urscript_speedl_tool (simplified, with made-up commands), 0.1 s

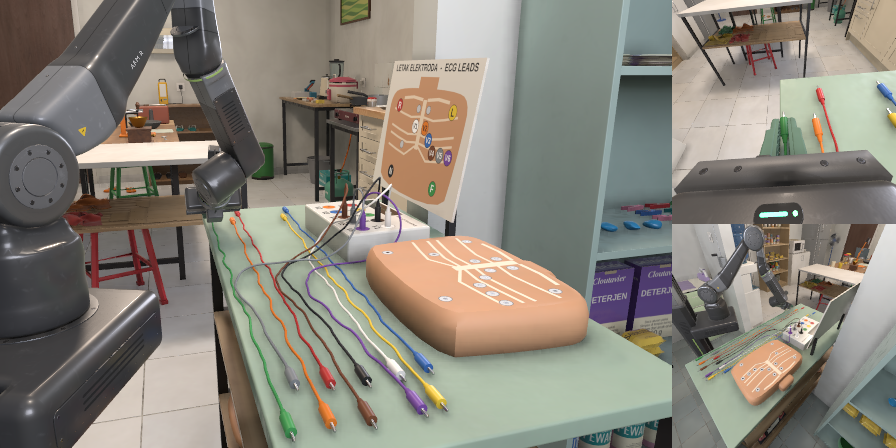R -282 309 1227, -27 50 82, 95 0 31, 10. Camera 342, 0 26 96, 100 0 0

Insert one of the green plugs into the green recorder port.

speedl(in_tool([0.104, 0.017, -0.137, 0.40, -0.17, -0.18]), a=5)
rq_move(255)
